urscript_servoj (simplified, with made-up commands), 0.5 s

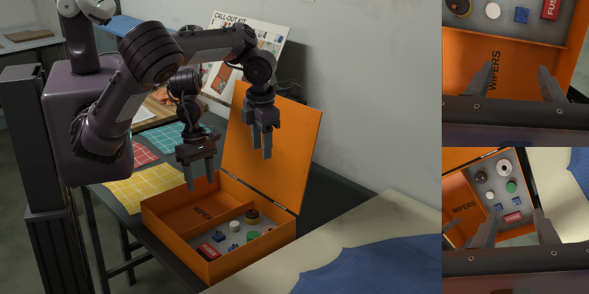R joints 152 33 -136 108 -71 45 -38, 453 -205 1093, 0 0 -100, 16 -99 0, 50. L joints 102 16 -96 124 -69 3 -41, 313 -56 933, 3 -24 -97, -87 -49 10, 62. Torso joints 685. Base. Camera 175 -1244 1646, 15 88 -45, 98 -20 -6
right: servoj([2.6612, 0.5733, -2.3808, 1.8852, -1.2346, 0.7822, -0.6607])
right: rq_move(140)
left: servoj([1.7878, 0.2867, -1.6676, 2.1593, -1.2035, 0.0494, -0.7234])
left: rq_move(112)
set_torso([0.685])
set_base([0.000, 0.000, 0.0000])

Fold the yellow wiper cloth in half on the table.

right: servoj([2.6048, 0.6601, -2.3244, 2.0142, -1.2300, 0.6760, -0.9206])
left: servoj([1.8812, 0.3052, -1.7095, 2.2248, -1.2208, 0.0767, -0.3111])
left: rq_move(119)
set_torso([0.684])
set_base([0.000, 0.000, -0.0003])
